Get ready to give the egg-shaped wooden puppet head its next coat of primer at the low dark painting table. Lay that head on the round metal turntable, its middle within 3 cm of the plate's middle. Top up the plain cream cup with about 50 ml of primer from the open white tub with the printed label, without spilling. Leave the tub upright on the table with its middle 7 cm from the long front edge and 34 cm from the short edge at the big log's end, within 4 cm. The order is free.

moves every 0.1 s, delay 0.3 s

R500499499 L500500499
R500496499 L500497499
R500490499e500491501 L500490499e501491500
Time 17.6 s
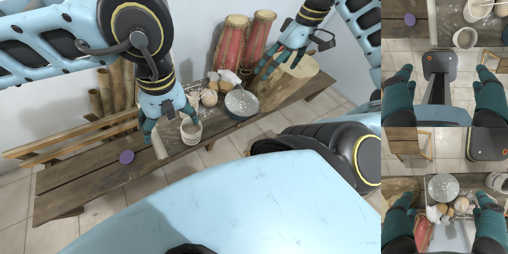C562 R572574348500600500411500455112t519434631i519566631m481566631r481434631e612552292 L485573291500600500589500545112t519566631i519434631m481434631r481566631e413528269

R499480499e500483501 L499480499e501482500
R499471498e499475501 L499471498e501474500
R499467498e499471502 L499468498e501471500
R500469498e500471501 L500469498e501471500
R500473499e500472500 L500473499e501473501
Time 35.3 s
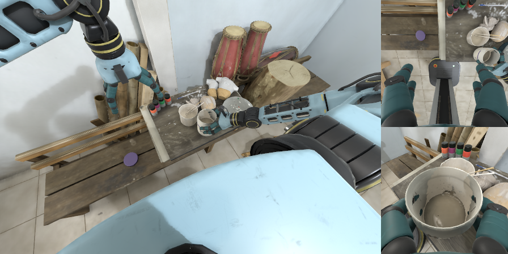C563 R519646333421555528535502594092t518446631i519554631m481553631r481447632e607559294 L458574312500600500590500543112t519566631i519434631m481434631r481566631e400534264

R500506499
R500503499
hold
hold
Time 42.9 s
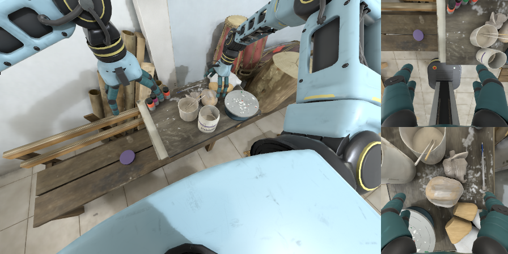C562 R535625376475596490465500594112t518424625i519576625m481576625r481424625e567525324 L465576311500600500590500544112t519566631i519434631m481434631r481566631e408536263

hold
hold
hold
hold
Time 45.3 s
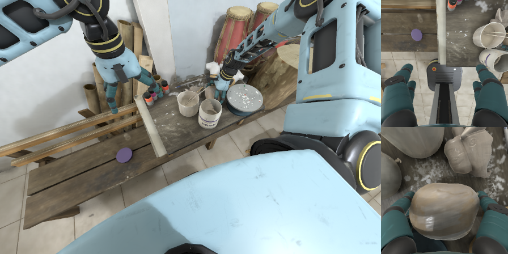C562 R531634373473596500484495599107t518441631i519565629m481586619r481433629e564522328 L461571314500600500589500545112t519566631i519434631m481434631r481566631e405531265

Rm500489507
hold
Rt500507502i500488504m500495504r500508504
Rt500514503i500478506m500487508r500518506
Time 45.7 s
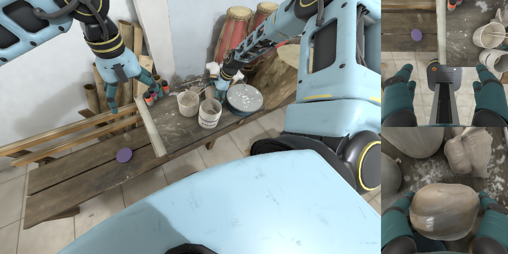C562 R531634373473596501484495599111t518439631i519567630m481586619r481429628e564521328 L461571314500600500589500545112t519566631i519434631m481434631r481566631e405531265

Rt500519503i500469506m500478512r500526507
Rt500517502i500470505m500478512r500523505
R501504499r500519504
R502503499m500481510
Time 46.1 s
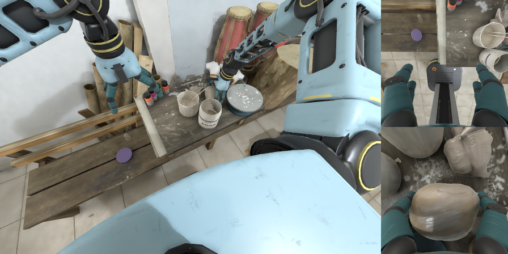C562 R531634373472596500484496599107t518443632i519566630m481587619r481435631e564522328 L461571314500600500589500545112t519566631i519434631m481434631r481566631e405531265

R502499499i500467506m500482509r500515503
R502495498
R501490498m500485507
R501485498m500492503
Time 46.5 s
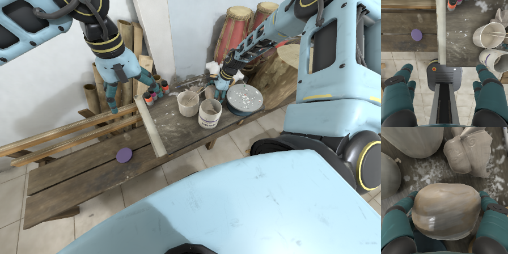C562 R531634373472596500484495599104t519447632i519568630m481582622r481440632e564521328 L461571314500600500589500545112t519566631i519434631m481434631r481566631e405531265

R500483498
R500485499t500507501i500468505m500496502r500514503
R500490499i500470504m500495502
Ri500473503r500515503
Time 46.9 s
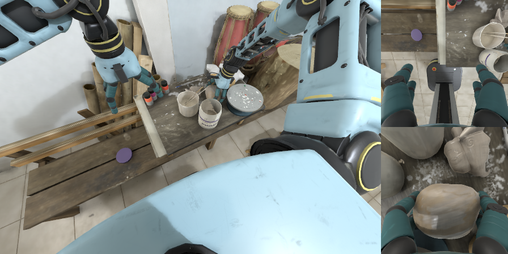C562 R531631372472596497484499599095t519452633i519562631m481565630r481442633e564519326 L461571313500600500589500545112t519566631i519434631m481434631r481566631e405531264

Ri500476502
Ri500480502m500495502
R501501499t500504500i500484501m500493502r500515502
Rt500504500
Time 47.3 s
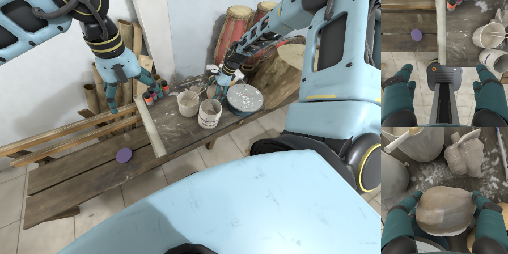C562 R531627372472596496484499599083t519454633i519553634m481565631r481443633e564518325 L461571313500600500589500545112t519566631i519434631m481434631r481566631e404531264

R500499499500500500500
hold
Rm500492502
hold
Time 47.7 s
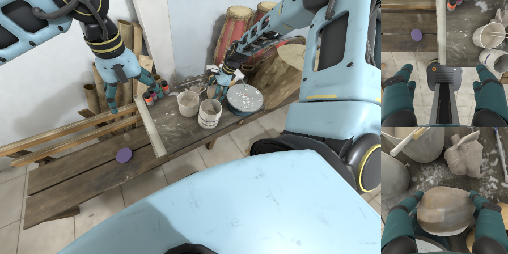C562 R531627372472596496484499599081t519455633i519552634m481565630r481443633e564518326 L461571314500600500589500545112t519566631i519434631m481434631r481566631e405531265

Ri500487501
R500501499m500491503
Rt500502500i500491501m500493502r500510502
Rt500501500i500497501m500498501r500503501
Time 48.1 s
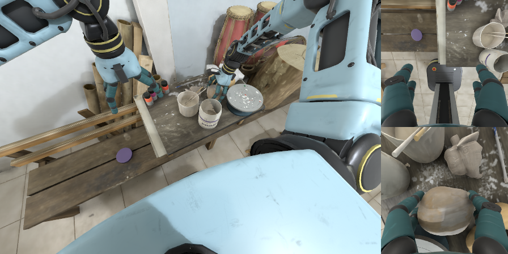C562 R531627372472596496484499599078t519455633i519550634m481565630r481444633e564517325 L461571314500600500589500545112t519566631i519434631m481434631r481566631e405531265

Rt500499500i500501500m500501500r500499500
Rt500497500i500503500m500503499r500497500
Rt500495501i500505501m500505499r500495500
Rt500475495i500522492m500516491r500480491
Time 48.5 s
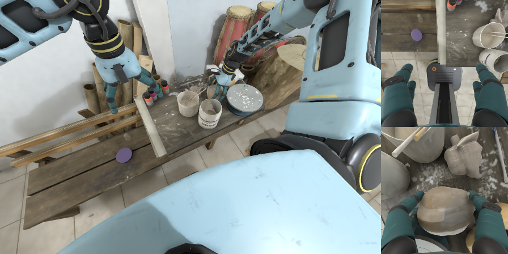C562 R531627372472596496484499599080t519455633i519551634m481565630r481443633e564517325 L461571314500600500589500545112t519566631i519434631m481434631r481566631e405531265

Rt500474493i500528487m500513492r500476487
Rt500479492i500520490m500506496r500479486
Ri500507496m500499501r500494496
Rm500497502r500504502
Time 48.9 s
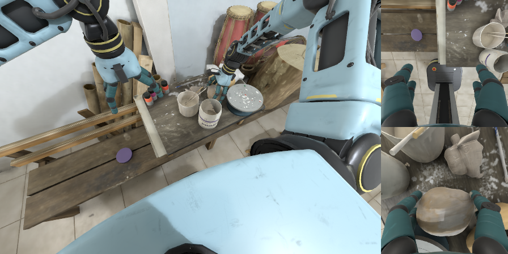C562 R531627372472596496484499599108t519439632i519564631m481575626r481431629e564518325 L461571314500600500589500545112t519566631i519434631m481434631r481566631e405531264

R500498499r500506504
R501495499500499500500t500499500
R503491500500497499500
R504484501501492497500e501494496
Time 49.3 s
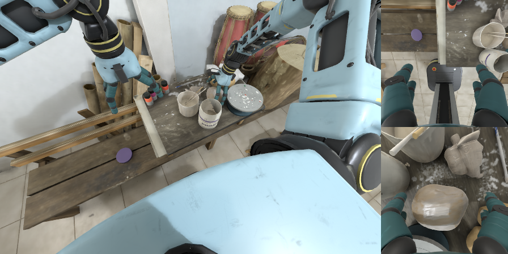C562 R531627372472596496484499599112t519425626i519577625m481577625r481421623e564518325 L461571314500600500589500545112t519566631i519434631m481434631r481566631e405531264

R504479502502486495500e501492495
R504477502503477492500e501493496
R505478503504469491500e501495497
R507482504505460491500e508502499
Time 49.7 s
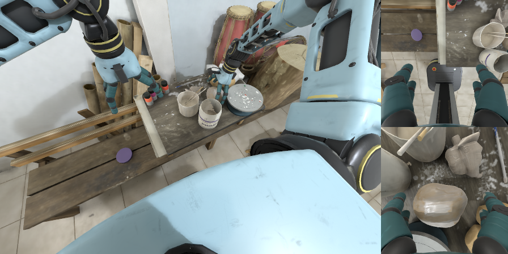C562 R532624372474596495479499598112t519424626i519576625m481576625r481424625e564516324 L461571314500600500589500545112t519566631i519434631m481434631r481566631e404531264

R508485504505455491500e517510501
R508488504506452492500e520512501
R508491505506450494500e517512501
R507493504506450496500e517513501
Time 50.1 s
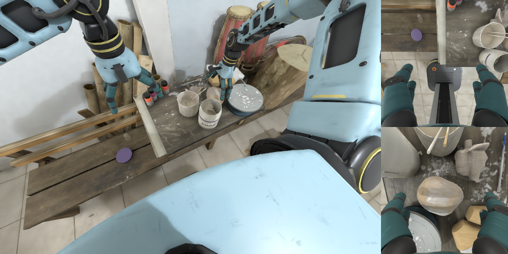C562 R534618373484598492447498585112t519424626i519576625m481576625r481424625e567515323 L461571314500600500589500545112t519566631i519434631m481434631r481566631e405531264

R506495503506449497500e515511501 L499500499
R505497502506449498500e513509500
R505498502506449498500e511506499
R504498501505449499500
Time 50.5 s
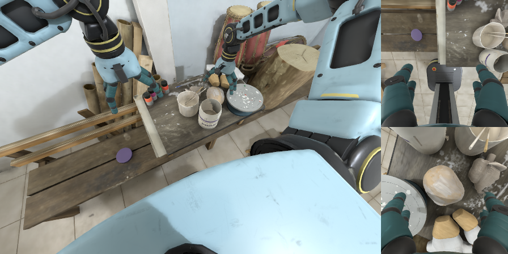C562 R536615375495600493411498545112t519424626i519576625m481576625r481424625e573519323 L461571314500600500589500545112t519566631i519434631m481434631r481566631e404531264

R503498501505449499500
R501499500504449500500
R499500498503449500500
R498501497502449500500
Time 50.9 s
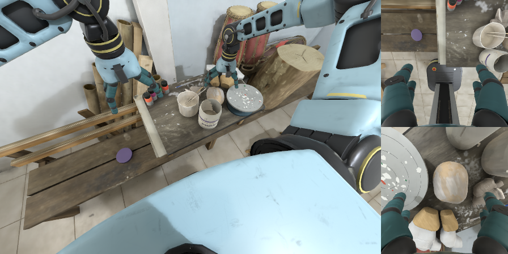C562 R538615376499600497400498491112t519424626i519576625m481576625r481424625e577521323 L461571314500600500589500545112t519566631i519434631m481434631r481566631e404531264

R497502497502449500500
R496503497501449501500
R495504496501448501500
R494505496501448501500
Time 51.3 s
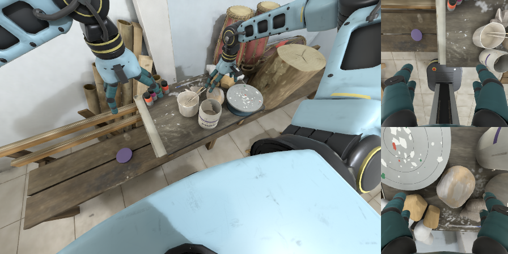C562 R538616376499600500421500439112t519424626i519576625m481576625r481424625e579523323 L461571314500600500589500545112t519566631i519434631m481434631r481566631e404531264

R493507495501449500500
R492508495501452500500
R492508495500456500500
R493507496500464500500
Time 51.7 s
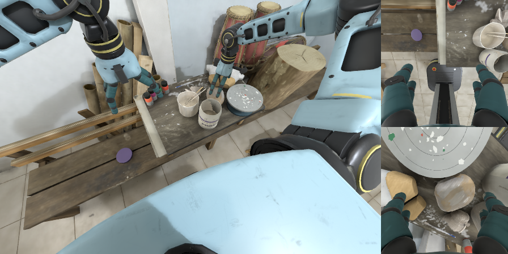C562 R537617375498600500466500406112t519424626i519576625m481576625r481424625e581525323 L461571314500600500589500545112t519566631i519434631m481434631r481566631e404531264

R495505497500473500500
R497502497501484500500
R498500498
R499500498500497500500
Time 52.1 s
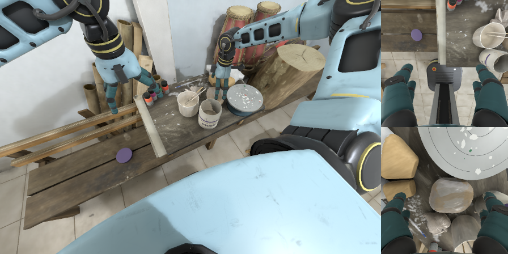C562 R534620374498600499512500401112t519424626i519576625m481576625r481424625e580527324 L461571314500600500589500545112t519566631i519434631m481434631r481566631e404531264

R500499499
hold
hold
R499502496
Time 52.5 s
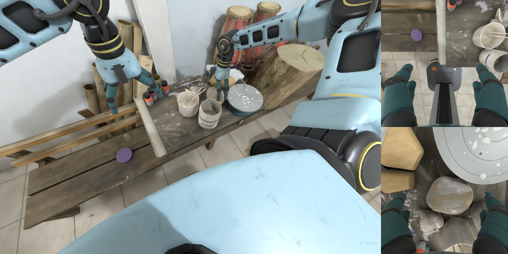C562 R534620373498600500522500402112t519424626i519576625m481576625r481424625e580527324 L461571314500600500589500545112t519566631i519434631m481434631r481566631e404531264

R498505494
R498513492
R498519492
R498526493
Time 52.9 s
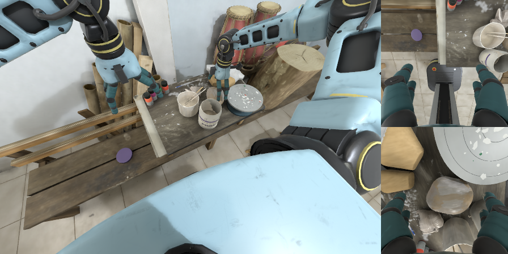C562 R534621373498600499522500402112t519424626i519576625m481576625r481424625e580527324 L461571314500600500589500545112t519566631i519434631m481434631r481566631e404531264

R498529494
R498529496
R499525498
R499519499
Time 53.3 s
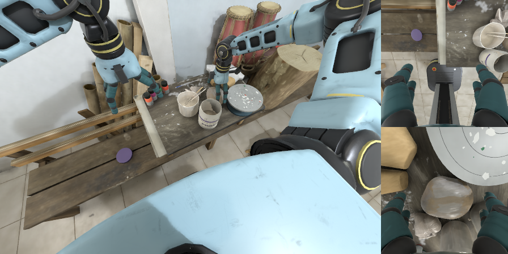C562 R533627371498600499522500402112t519424626i519576625m481576625r481424625e578530326 L461571314500600500589500545112t519566631i519434631m481434631r481566631e404531264

R499512499
R499507499
hold
hold
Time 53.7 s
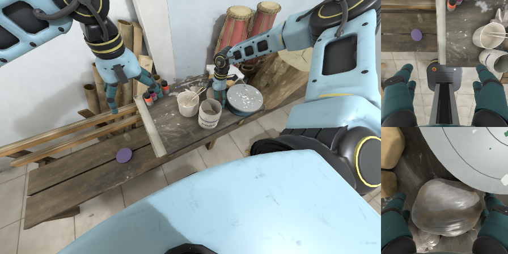C562 R533635371498600499522499402112t519424626i519576625m481576625r481424625e575533328 L461571314500600500589500545112t519566631i519434631m481434631r481566631e404531264

Rt500508505i500495504m500494504r500504503
Rt500514505i500489506m500488506r500510506
Rt500515505i500488506m500488506r500511506
R500499499t500512502i500502499m500488503r500511504
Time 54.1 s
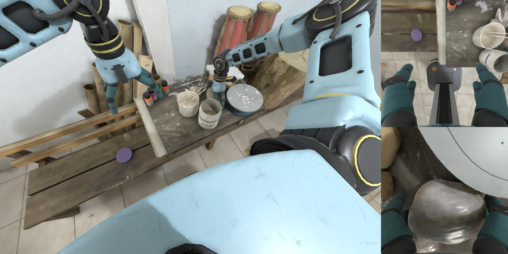C562 R533637371498600499522500402112t519424626i519576625m481576625r481424625e575533328 L461571314500600500589500545112t519566631i519434631m481434631r481566631e404531264

Rt500513500m500501500r500498499
Rt500503501i500493503m500492503r500505502
Rt500505502i500477507m500480505r500515505
Rt500510503i500467508m500467506r500527507
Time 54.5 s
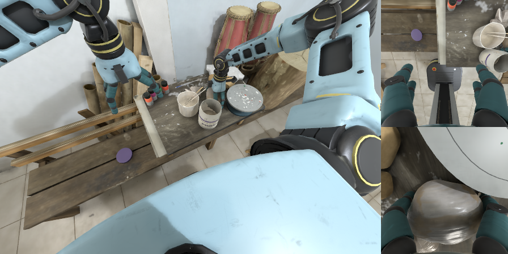C562 R533636371498600500522500402112t519441631i519572628m481565630r481431629e575533328 L461571314500600500589500545112t519566631i519434631m481434631r481566631e404531264

Rt500514503i500474506m500472505
R500499499i500479505m500476504
R500498499
R499494500
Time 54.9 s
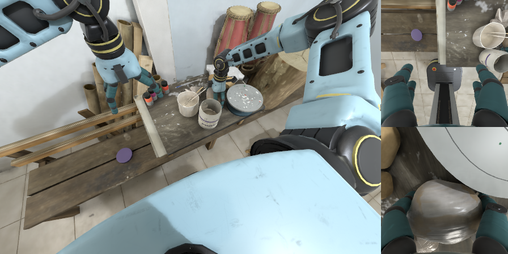C562 R533636371498600499522500402106t519442632i519564631m481561632r481432629e575533328 L461571314500600500589500545112t519566631i519434631m481434631r481566631e404531265

R499489500
R498484500
R497481499e505495496
R497482499
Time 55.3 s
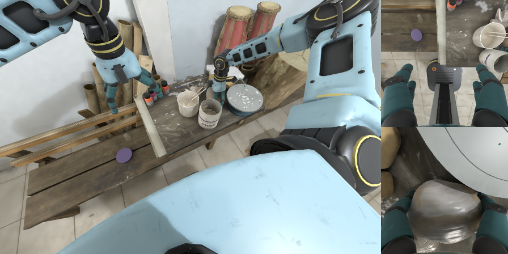C562 R533636371498600499522500402105t520443632i519564631m481561632r481432630e576532328 L461571314500600500589500545112t519566631i519434631m481434631r481566631e404531264

R498485500
R498489500
hold
hold
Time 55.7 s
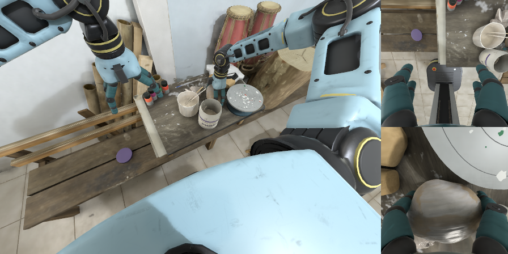C562 R532630371498600500522500402105t520443632i519564631m481561632r481432630e577530326 L461571314500600500589500545112t519566631i519434631m481434631r481566631e404531264

R500498499t498514502i501481504
hold
hold
R501492499
